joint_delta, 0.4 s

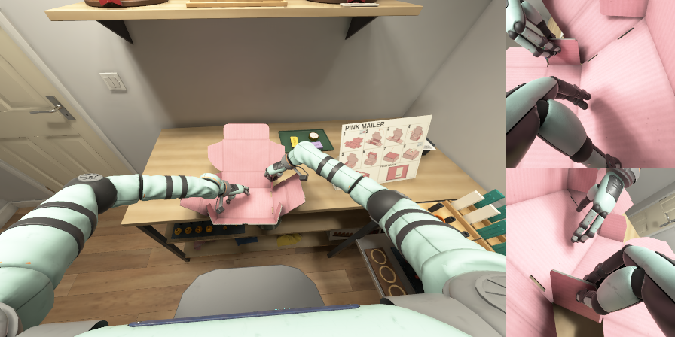R joints 43 32 -45 69 100 -69 -46, 510 -119 75, 13 -1 -99, 6 100 0, 0, tips 14 34 103, 18 43 105, 5 44 105. L joints 61 34 -93 83 55 -26 27, 453 36 27, 9 2 -100, -46 89 -3, 79, tips 10 6 102, 18 -89 104, 5 -82 107. Torso joints 398. Base. Head -4 49. Camera 75 -6 676, 64 -4 -77, -6 -100 0

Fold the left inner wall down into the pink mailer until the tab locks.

R498497499496498503496500t504525486i498481490m500491495 L458665584706419439621501t503502501i500502501m498494498 B500500500 E501500
